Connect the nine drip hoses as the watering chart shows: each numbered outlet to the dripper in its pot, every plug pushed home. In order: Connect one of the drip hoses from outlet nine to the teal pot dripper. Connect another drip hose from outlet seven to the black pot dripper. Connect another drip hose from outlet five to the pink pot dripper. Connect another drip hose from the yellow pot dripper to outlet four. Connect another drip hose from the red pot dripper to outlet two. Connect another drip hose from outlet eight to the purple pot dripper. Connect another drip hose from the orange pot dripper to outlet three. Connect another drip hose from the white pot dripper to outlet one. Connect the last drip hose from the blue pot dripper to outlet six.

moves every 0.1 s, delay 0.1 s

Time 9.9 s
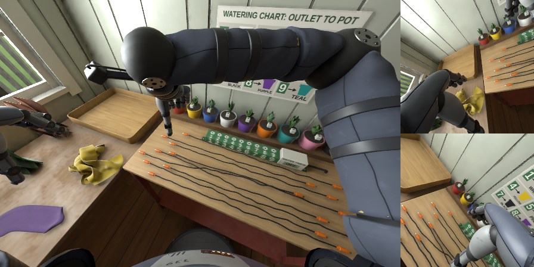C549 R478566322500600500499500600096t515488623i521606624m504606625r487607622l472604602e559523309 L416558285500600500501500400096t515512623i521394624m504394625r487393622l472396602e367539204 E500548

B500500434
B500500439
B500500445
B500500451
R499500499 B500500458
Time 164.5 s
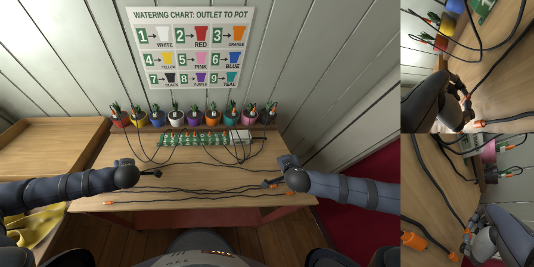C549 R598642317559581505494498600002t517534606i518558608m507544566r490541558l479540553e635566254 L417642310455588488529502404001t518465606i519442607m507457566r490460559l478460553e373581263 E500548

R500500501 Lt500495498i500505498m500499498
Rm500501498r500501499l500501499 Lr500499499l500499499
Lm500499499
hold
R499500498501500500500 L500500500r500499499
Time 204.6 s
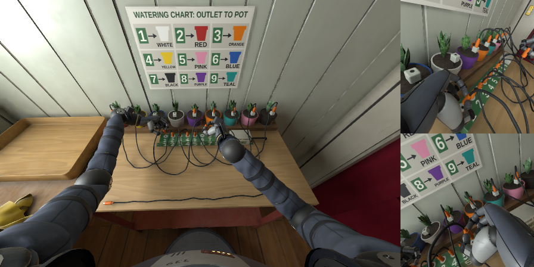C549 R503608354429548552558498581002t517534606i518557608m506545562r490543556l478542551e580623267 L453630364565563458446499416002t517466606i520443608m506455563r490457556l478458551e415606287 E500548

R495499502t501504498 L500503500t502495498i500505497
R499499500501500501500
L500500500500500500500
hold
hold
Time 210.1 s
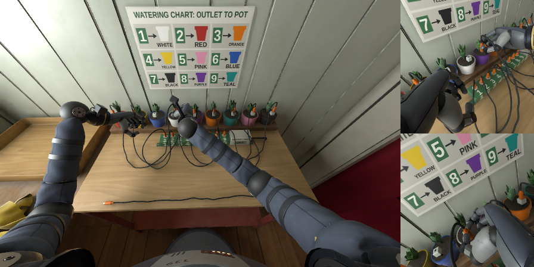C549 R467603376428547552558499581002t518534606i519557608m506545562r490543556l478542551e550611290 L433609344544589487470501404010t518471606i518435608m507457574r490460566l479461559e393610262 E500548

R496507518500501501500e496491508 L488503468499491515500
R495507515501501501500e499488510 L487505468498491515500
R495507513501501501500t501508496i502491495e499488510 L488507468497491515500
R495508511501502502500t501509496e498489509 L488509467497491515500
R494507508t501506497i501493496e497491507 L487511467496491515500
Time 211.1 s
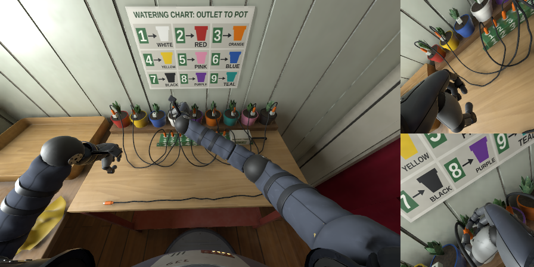C549 R462610389428542555561499579002t518534606i519557608m506545562r490543556l478542551e547601298 L417619308492598484511485402010t518471606i518435608m507457574r490460566l479461559e378603234 E500548

L488525470490493513500e485478492
L489527473491494511500e493488491
L492527479495496508500e498498488
L496523487500497506500e499501487
L498513494e501501492
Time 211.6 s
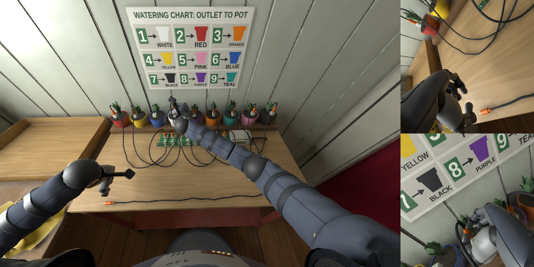C549 R462610390428542556561499579002t518534606i519557608m506545562r490543556l478542551e547601298 L410633292474591468527475407010t518471606i518435608m507457574r490460566l479461559e373595228 E500548

L500504498
hold
hold
R500502499497500498500e501493506
R500503499495500496500e502487510 L500500500
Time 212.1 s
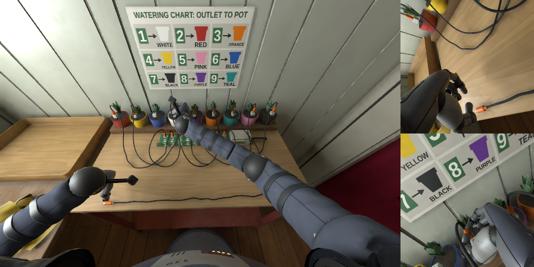C549 R462610390428542556561499579002t518534606i519557608m506545562r490543556l478542551e547601298 L409636290472591469529477407010t518471606i518435608m507457574r490460566l479461559e373595226 E500548

R500503500496500496500t501505498i500495497
R500504500t501504498e501493505
R500503500e503493505
R501504500e503495503
R500504499501500499500t500505498e501498501
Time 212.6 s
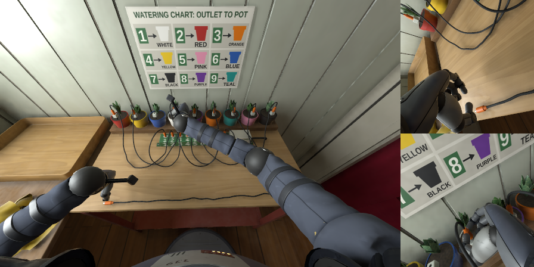C549 R462612390430548553561501579002t518534606i518557608m506545562r490543556l478542551e548595302 L409636290472591469529477407010t518471606i518435608m507457574r490460566l479461559e373595226 E500548

R500504499502500498500t500507497i501493496
R500503500502500499500t500508497
Rt500509496i502491495
Rt500510495i502490494
hold
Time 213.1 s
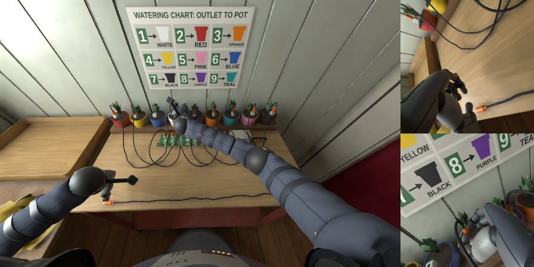C549 R462613390431548555561498579002t519534606i518557608m506545562r490543556l478542551e548595302 L409636290472591469529477407010t518471606i518435608m507457574r490460566l479461559e373595226 E500548

R500503500500500499500t501513494i503488493
R500503499502500498500t501519489i504483488m500499501l500500501
R500504499504500498500i504482487
R501506500504500498500t501520488i504481487
R501508500l501500500
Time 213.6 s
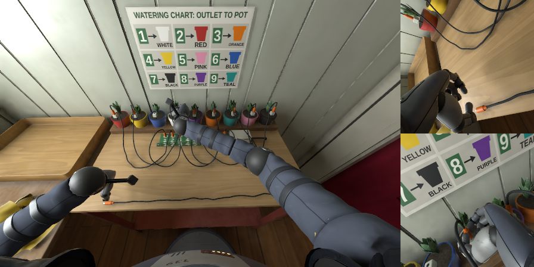C549 R462613389432547556561494579001t519534606i519557608m506545563r490543556l478542551e548596302 L409636290472591469529477407010t518471606i518435608m507457574r490460566l479461559e373595226 E500548

R501509500501500499500
R500510501502500498500
R500511501e499500500
R500512500501501498500e500499501
Re499499501
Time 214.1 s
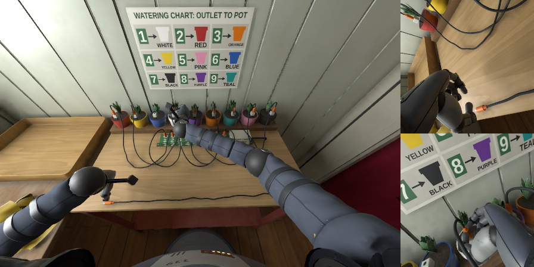C549 R462615390433546558561489579001t521535606i519557608m506544563r490543556l478542551e548596302 L409636290472591469529477407010t518471606i518435608m507457574r490460566l479461559e373595226 E500548

hold
hold
hold
R500504500t499510495i502489494
R500501500500500500500t499500500i500499500
R500500500t500498500i500501500
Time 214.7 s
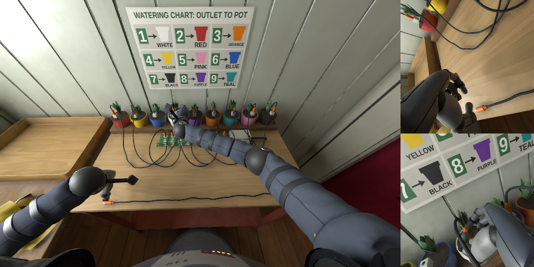C549 R462615389434546559561487578001t521535606i520557608m506544563r490543556l478542551e548595303 L409636290472591469529477407010t518471606i518435608m507457574r490460566l479461559e373595226 E500548

Rt500497501i498503500
Rt500496500i499504499
R501500499t499495500i499506500m500499503r500499502l500499501
R506497495t498497500i499504500m500500506r500496504l501498505
R513494490498499499500t497499500m500500506r500499505l500499503
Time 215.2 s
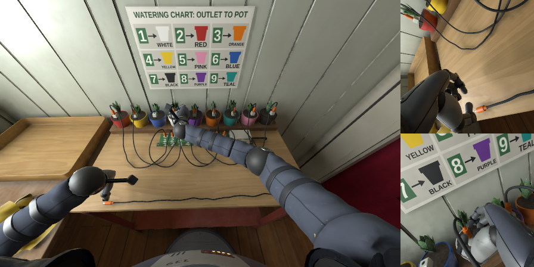C549 R462615389434546559561487578008t521530606i519562608m506544564r490543556l478542551e549595302 L409636290472591469529477407010t518471606i518435608m507457574r490460566l479461559e373595226 E500548

R519490486495496497500m500500506r500499503l500498505
R524486483492494495500m500499505r500501504l500499504
R529487479489492492500e542484506
R534490474488491489500m500500502r500501503e545481504
R538492472489492489500r500500502l501500501e545481500
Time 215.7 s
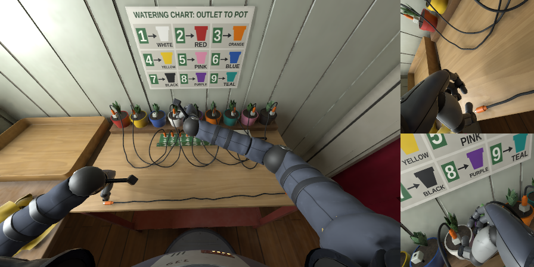C549 R474610380434558548554492584009t518529607i518564608m506543573r490541563l478539558e565593303 L409636290472591469529477407010t518471606i518435608m507457574r490460566l479461559e373595226 E500548

R540494471489493489500e543482497
R541497470489493488500r500499501e541483494
R541498470490493488500r500499501l500500501e539482492
R540499470491493488500e537482490
R540500471491494488500e535483488
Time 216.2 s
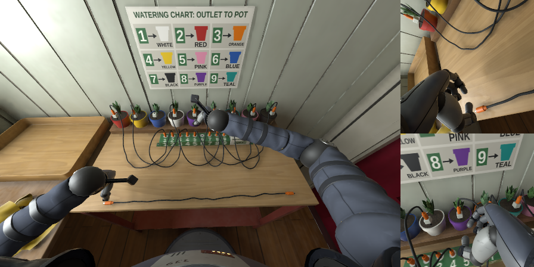C549 R496608363444578526541499591010t518529606i518564608m506543574r490541565l479539559e589583301 L409636290472591469529477407010t518471606i518435608m507457574r490460566l479461559e373595226 E500548

R541500471492494488500e534484485
R541501470492493488500e533484483
R541503470492493488500e531484482
R540504471492493488500e528485481
R540504472492493488500e527486479
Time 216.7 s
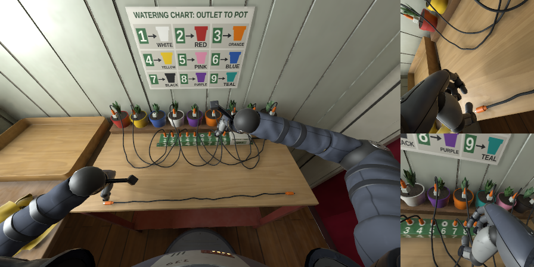C549 R519609346461592508530504595010t518529606i518564608m506543574r490540566l479539560e607575293 L409636290472591469529477407010t518471606i518435608m507457574r490460566l479461559e373595226 E500548

R540505471493493488500e526486477
R540507471494493488500
R540508471494493487500
R540509471494493487500
R539510472494493487500
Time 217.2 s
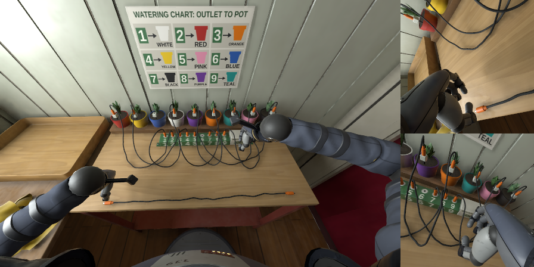C549 R543613330483598493519510598010t518529606i518564608m506543574r490540566l479539560e622568279 L409636290472591469529477407010t518471606i518435608m507457574r490460566l479461559e373595226 E500548

R539512472494493488500
R538513471495492488500
R538513471495492487500
R538514472495493487500
R538515472496493488500
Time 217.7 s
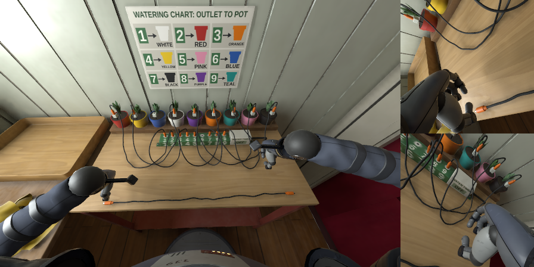C549 R566619314509598483508516598010t518529606i518564608m506543574r490540566l479539560e632563261 L409636290472591469529477407010t518471606i518435608m507457574r490460566l479461559e373595226 E500548

R538517473496492488500
R536520474495492488500
R532521477494493489500
R523521483498495492500
R515520489502497495500
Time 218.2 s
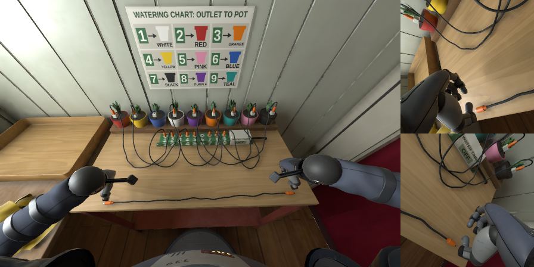C549 R587629299533592478498524597010t518529606i518564608m506543574r490540566l479539560e638558244 L409636290472591469529477407010t518471606i518435608m507457574r490460566l479461559e373595226 E500548

R507512494
hold
R500500500500500500500
hold
R500501500500500499500 L499501499500500501500
R501506499501499494500 L497510491499500504500
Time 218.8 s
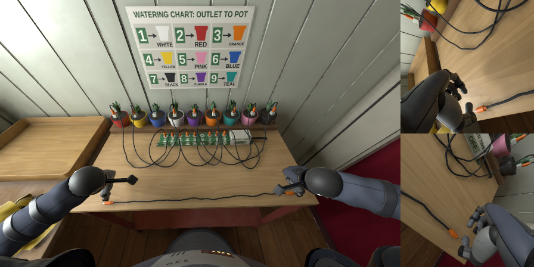C549 R591635296538590481496523597010t518529606i518564608m506543574r490540566l479539560e638557240 L409636290472591469529477407010t518471606i518435608m507457574r490460566l479461559e373595226 E500548

R502512498502498489500 L495518483498499507500
R502515498506498488500 L496519484501499508500
R502515498511498489500 L497516489504499507500
R502512496513499493500e496511507 L498513493506499506500
R501510495513500496500 L499510496508499504500
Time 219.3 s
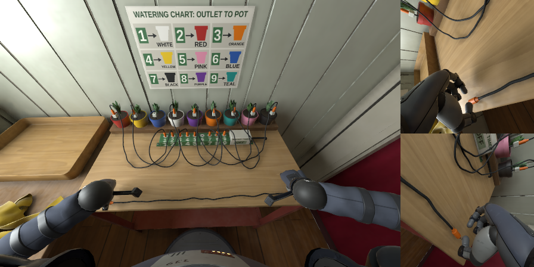C549 R593641296554584490497514599010t518529606i518564608m506543574r490540566l479539560e637564246 L407644284463588470533482407010t518471606i518435608m507457574r490460566l479461559e373595221 E500548

R500511497510500496500 L500507498508500503500
R501514498506500497500 L500505499507500503500
R501513500 L500506499507500503500
R500510500500500499500 L500506498507500503500
R500505500 L500504497504500501500
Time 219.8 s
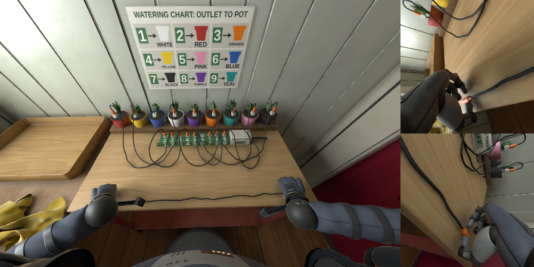C549 R594647295558581503497498600010t518529606i518564608m506543574r490540566l479539560e635569248 L407648283456588482534498406010t518471606i518435608m507457574r490460566l479461559e374596216 E500548

L500503498
hold
Rt500504500i500496500 Lt500497501i500504501
Lt500496501
Ri500495500 Li500505500
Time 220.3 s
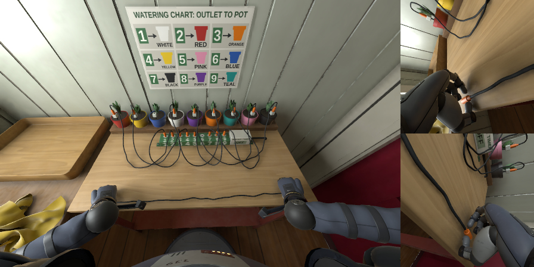C549 R594648295559581503497498600009t517530606i518564607m506543574r490540566l479539560e635570249 L407648283456588486534502406009t518470606i518435607m507457575r490460566l479461559e375595215 E500548

Rt501503501i501496501 Lt500497500i500505500
R500502499i501496501 Li500505500
Ri501495500 Lt500502500i500500501
Rt500497500i500497500 Lt501499498i501503498m500500499r500500499
Rt501502498i500496498m500500499l500500499 Lt501495497i501507497m500500497r500500497l500500497
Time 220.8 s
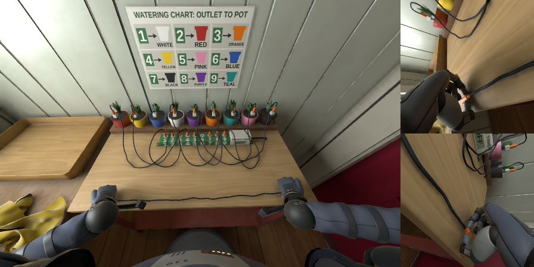C549 R594648295559581504497498600002t517534607i519560608m506543574r490540566l479539560e635570249 L407648283456589486534502406003t517466606i518440608m507457575r490460566l479461559e375595215 E500548

Rt501506496i501493496m500500497r500500497l500500497 Lt502491496i502509496
Rt502511495i502491495l501500497 Lm500500497r500500497l501500497
R500501498500500500500m500500497r500500497 Lt501492497i502509496m500500497r500500497l501499498
R500494498502500500500i502490496m500500497r500500497l501501498 L500499501498500499500i501510496m500500497l501499498
R500488497506500499500m500500497l501500498 L501496505496501498500m500500497r500500497l500500498
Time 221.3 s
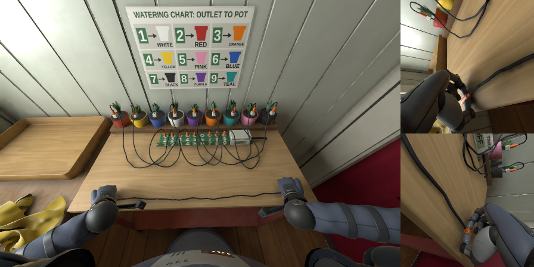C549 R593648295559581504497497600001t517535606i519559607m506543571r490540563l479539557e635570249 L406648283456588486534502406001t519465605i519441607m507457570r490460562l479460556e375595215 E500548

R499486494510500497500t501506497i501493497m500500497r500500497l500500498 L501491513495503497500t500493497i501509496m500500497l500500498
R498490491511500496500t500504498i500496498m500500497r500500497l500500498 L500487519496504496500t499496498i501505497m500500497r500499497l500500498
R498495494508500497500t500505497i500495497m500500497l500500498 L501487520500505496500t499497499i501504498m500500497r500499497l500499498
R500498498503500499500t501506497i501494497m500500497r500501498l500501498 L502490518504505497500m500500497l500499498
Rt500504498i500496498r500501498l500501498 L501494511504503498500m500499498r500499498
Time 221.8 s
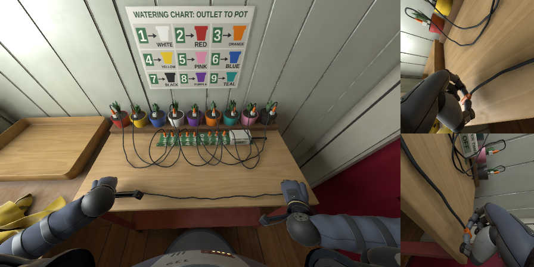C549 R593643292562577515497483599001t518534606i519558608m506544566r490540559l479540554e635572247 L407644289459590483530495405001t518465606i518442608m507457566r490459558l479460553e373595220 E500548

R500500500m500501498 Ll500499499
Ri501496498r499501499l500501499
Rm500501499l500501499 Lm500499499r499498499
R500500499
R499501495503501498500r500502499
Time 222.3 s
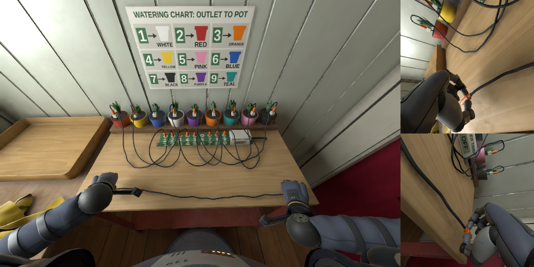C549 R593642292562577516497482598002t517534606i519558608m506545563r490541557l478541551e635572247 L407642293461591488526498403002t518465606i519442608m507456563r490458556l478458551e372593221 E500548

R498502490507501496500
R498503487509501494500
R497503486511501493500
R496504487511502494500t501506498i501494497
R497505488509502495500t501507497i501493496e492524489 Lt500496498i501505497
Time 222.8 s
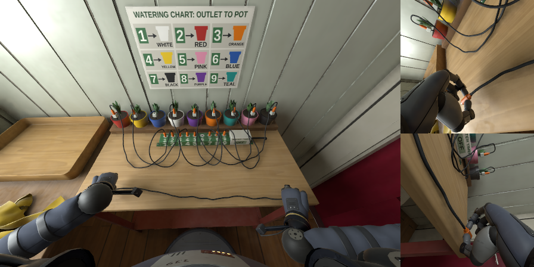C549 R592643287568569525496469595002t517534606i519558608m506545563r490543556l478542551e632580249 L407642293461591488526498403002t518465606i519442608m507455563r489457556l478458551e372593221 E500548

R498506492507501496500t500505498i500495497e494521478
R499508494505501497500e495518481
R500505497503501498500e497511489
R500502500
hold
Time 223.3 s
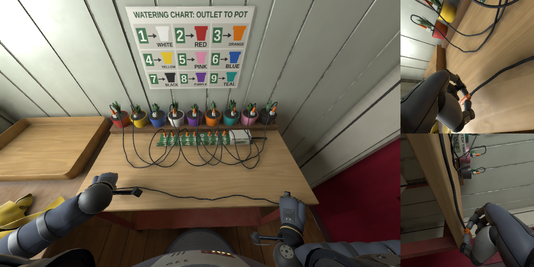C549 R591646283573561531496458591002t517534606i518558608m506545563r490543556l478542551e629590242 L407642293461591488526498403002t518465606i519442608m507455563r489457556l478458551e372593221 E500548

R500500500
hold
hold
R500503501t500504499i501495498
R500505502t500503499i501496498m500500501r500500501l500500501
R500504502t500502499m500500502r500499502e499503495
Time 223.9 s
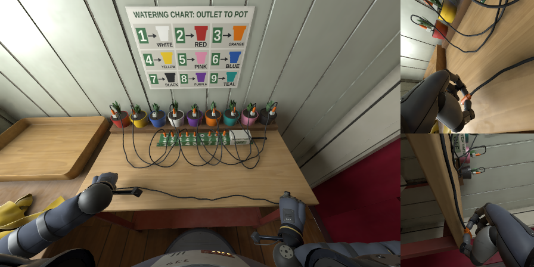C549 R592647283573561531496458591002t517534606i518558608m506545563r490543556l478542551e629590242 L407642293461591488526498403002t518465606i519442608m507455563r489457556l478458551e372593221 E500548

R500503501i500497498m500499503r500499503l501499502e499503492
R499503501m500499503l501499502e499502494
Rr500499502l501499502e499502496
R500502501t501502500m500500502
hold
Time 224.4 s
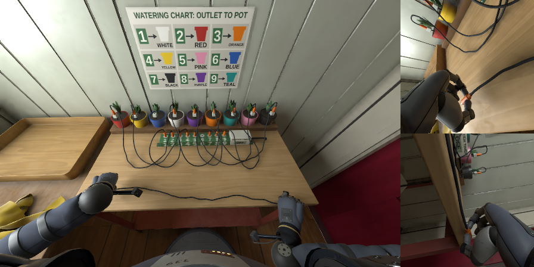C549 R591648284573561531497458591002t517534606i518558608m506544566r490542559l479541554e628592239 L407643293461591488526498403002t518465606i519442608m507455563r489457556l478458551e372594221 E500548

hold
R498495502499500501500t501503499i501496498m500500501r500500501l500500501 L500495503498500497500
R496489505498499502500t501507497i501493497e503495495 L501489506496500494500e494491509
R492486515494498503500t502510495i502491495m500500498r500501499l500500499e504494498 L502485509497499491500
R488487524490497505500t501506497i501494497m500500497r500501497l500501498e503493508 L502482512500498490500
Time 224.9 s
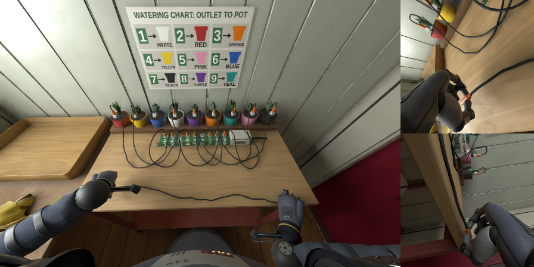C549 R591646285572562530497459591001t517534606i518558608m506544568r490541560l478540555e629591238 L408640294465593485526494404002t518465606i519442608m507455563r489457556l478458551e371592222 E500548

R484490534488496507500t501505498i501495497e500495517 L503480515502497490500
R481493540486496508500m500501498r499501497l500501498 L504479518504496489500
R477492541486496509500t500506498i501494497m500501498 L505480519507496489500
R473488539487496510500t501507497i502493497 L505481520508496490500
R470482536489496511500t501509496i502492496r500500499 L505481522506496490500
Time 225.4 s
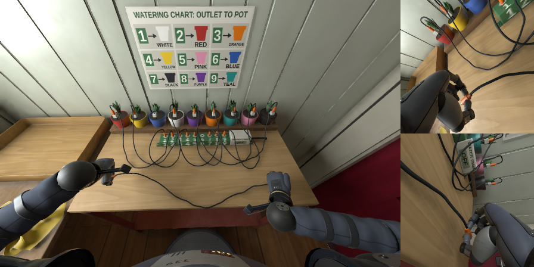C549 R581641303562577518494482598002t517534606i518558608m506545564r490543557l478542552e628590247 L410630303485598490530494405002t518465606i519442608m507455563r489457556l478458551e370590225 E500548

R468478532491497511500i501491495l500500499 L506481525505496489500
R467475527494497510500t501510495i501490494e483506534 L506481527505496488500
R466472523496498510500t501507497i501493496m500500499e483502536 L506482527504496488500
R466471520497498510500t501505498i501495497e480502534 L506483527504496488500
R465471519498498510500 L506484527505496488500
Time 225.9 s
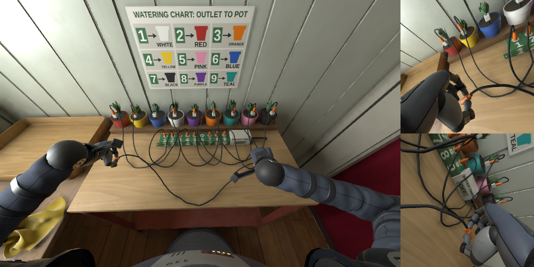C549 R562629320545589508491495599001t517535606i518558608m506545563r490543556l478542551e619594266 L414619317507600499537497407002t518465606i519442608m507455563r489457556l478458551e373595234 E500548

R464472519498498510500 L507485527505496488500
R462475519498498511500 L507486527505495488500
R461480520498498511500 L506488528505495488500
R460484521498498511500 L506489527505496488500
R458488521498498512500 L506490527506496489500
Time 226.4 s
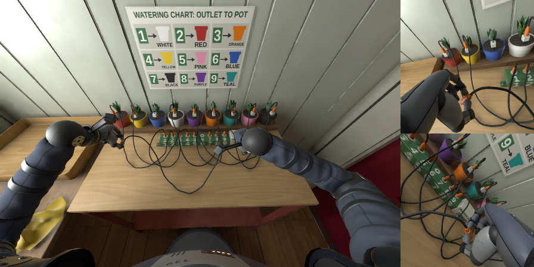C549 R540615330526596505487498599001t517535606i518558608m506545562r490543556l478542551e604597283 L419611333529595509544495410002t518465606i519442608m507455563r489457556l478458551e378601245 E500548

R457493522498498512500e470502520 L506492527506495489500t501496499i501506497
R458497524498498512500i501494497 L507493527506495488500
R459500525498497513500t501506497 L507495527506495489500
R463501530498496514500t501508497i502492496 L506496527506495489500
R468501535497496514500t501509496i502491495 L507497527506495489500
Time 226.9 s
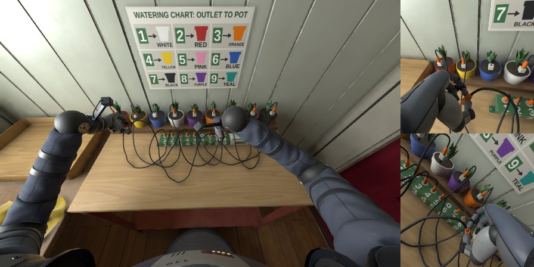C549 R518612342506600501484500599001t517535606i518558608m506545562r490543556l478542551e587599293 L422607348546586521549494413002t518466606i519442608m507455563r489457556l478458551e386607253 E500548

R476502539497495515500t501510495i502490494 L507499527506495489500
R485504539497493516500t501511495i501489494e487505501 L507500527507495489500t500495498i501506496
R492509531497491515500 L507500527507495490500t500493498i501507496
R495514521497490515500 L508501526507495490500t500492497i501508495
R497518512497489514500t502511494 L509502526507495490500t501491496i502509494
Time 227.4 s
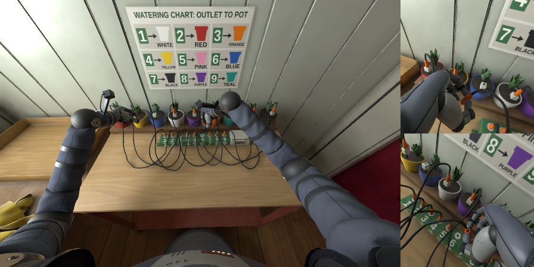C549 R502614362477597491471502596001t517535606i518558608m506545562r490543556l478542551e577600296 L427605365561570536556493418002t518465606i519442608m507455563r489457556l478458551e396613260 E500548

R499520506496489513500 L509503526507495490500t501490496i502510494
R501521503495490514500 L509504524507495491500i502511493
R501520502494491515500t501509495i502490495 L510506521506495492500
R500519502493493514500t501506497i501493497 L510506519505496493500
R500518502493494513500t501507497i502492496 L509506517504496495500t501493496i502508496
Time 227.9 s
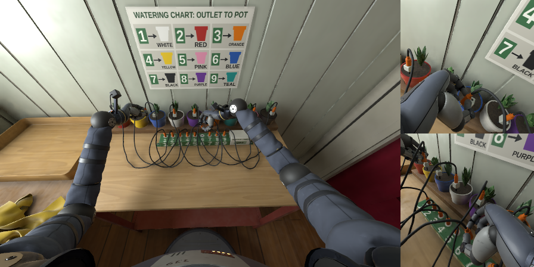C549 R500623365455586476452500588001t517535606i518558608m506545562r490543556l478542551e577605292 L432607380569553550562493422001t518465606i518442608m507455563r489457556l478458551e407618265 E500548

R500515501494495511500t501509496i502491495 L508507514504496496500t500496498i501505498
R500513501495496510500t501510495i502490494 L508507512504497496500
R500510501495497508500t502511495i502489494 L508506509502498497500
R500508500496498506500t502512494 L507505506501498498500
R500505500498499503500 L504503504
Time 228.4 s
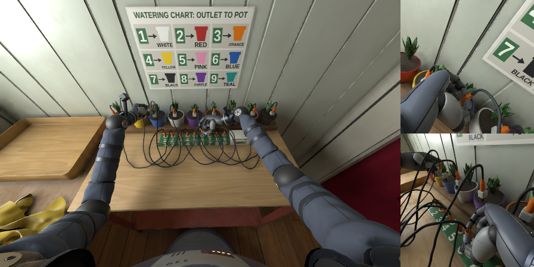C549 R499630366442572462444499583001t517535606i519557608m506545562r490543556l478542551e572607292 L437610387570544557566492425002t518465606i518442608m507455563r489457556l478458551e415621268 E500548

hold
hold
hold
hold
hold
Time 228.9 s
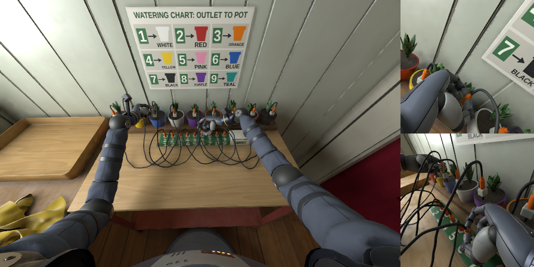C549 R499631366440570461444499583000t517536606i522557608m506545562r490543556l478542551e572607292 L438611389569543558567492426002t518465606i518442608m507455563r489457556l478458551e417621268 E500548

hold
hold
R500502501496500498500t502510495 L499503500505499497500
R500503501493500496500t502509496i499491495 L499505500508499495500m500500501r500500501
R500504500492500496500t502507497i498492496 L500505500505500497500l501500501
R500504500492500496500t502506497i498493496 L500504500502500499500t501497499i501504498
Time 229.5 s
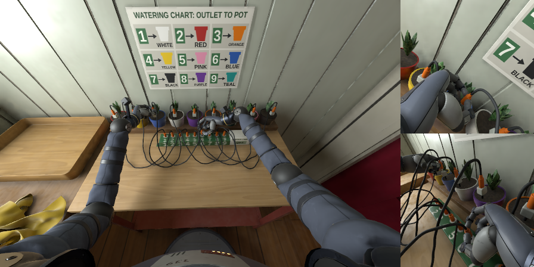C549 R499632366443570457444505583000t517536606i522557608m506545562r490543556l478542551e571606294 L438611389570537561567495426002t518465606i518442608m507455563r489457556l478458551e418623266 E500548

R500504500t501507497 L500504500m500500501r500501501l501501501
R500504500498499499500t501508496i501492495 L500504500t500497499
R500505500t501509496 L500504500501500501500m500501501
R500505501500500500500 L500504500502500502500t500496498i500505497
R501505502502500500500 Lt500495498
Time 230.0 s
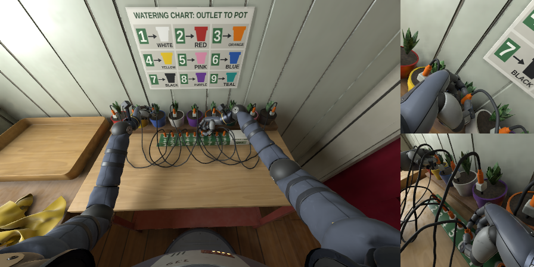C549 R500634366446569452444513582001t517535606i518557608m506545562r490543556l478542551e569603296 L438613389570535562567497426002t518465606i519442608m507455564r490458557l479459552e418624265 E500548

R503506502504499499500 L500504501500500501500i501506497m500499499r500499499
Lt500494497i501507496l500499499
R502505501501500500500 Lt501493497i502508496
Lm500500499r500500499
hold
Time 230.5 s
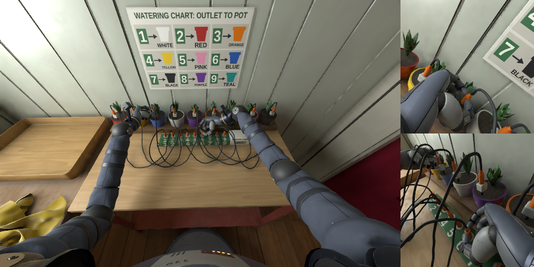C549 R500634366447572455444509582001t519534606i518557608m506545562r490543556l478542551e570604296 L438613389570535563567499426002t518465606i518442608m507455564r490457557l478458551e418624265 E500548

hold
R500501500502500502500
R500497500504500505500
R499496500507500509500
R498497499509500510500
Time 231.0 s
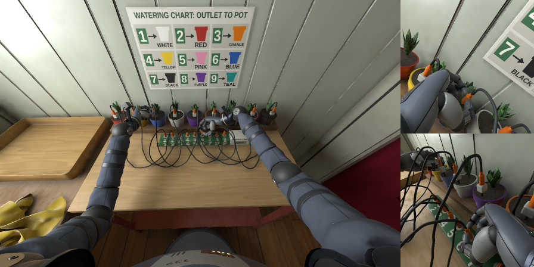C549 R500633366445572457444506583001t518534606i518557608m506545562r490543556l478542551e571605294 L438613389570535563567499426001t518465606i519442608m507455563r490457556l478458551e418624264 E500548

R499499499506500507500
hold
Rt501507497i501493497
Rt501505498i501495498
Rt501504499i501496498m500500502r500500501l501500501
